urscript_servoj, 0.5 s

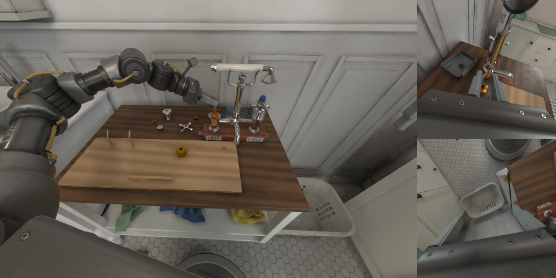R joints -27 146 44 97 -83 48 135, 469 -360 272, 1 0 -100, 0 100 0, 110. L joints 94 48 -81 100 -41 15 -94, 622 141 172, 35 -79 -51, -92 -40 -1, 20. Torso joints 580. Base. Head 16 44. Camera 126 22 460, 69 20 -70, 27 -96 0
servoj([-0.4698, 2.5531, 0.7602, 1.6904, -1.4519, 0.8297, 2.3497]) # right
rq_move(0) # right
servoj([1.6343, 0.8306, -1.4127, 1.7441, -0.7233, 0.2539, -1.6386]) # left
rq_move(208) # left
set_torso([0.580])
set_base([0.000, 0.000, 0.0000])
set_head([0.2786, 0.7711])

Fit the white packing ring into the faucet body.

servoj([-0.4757, 2.5609, 0.7562, 1.6769, -1.4524, 0.8332, 2.3410]) # right
servoj([1.5827, 0.8220, -1.4382, 1.7350, -0.7094, 0.2356, -1.6740]) # left
rq_move(234) # left
set_torso([0.579])
set_base([0.000, 0.000, 0.0004])
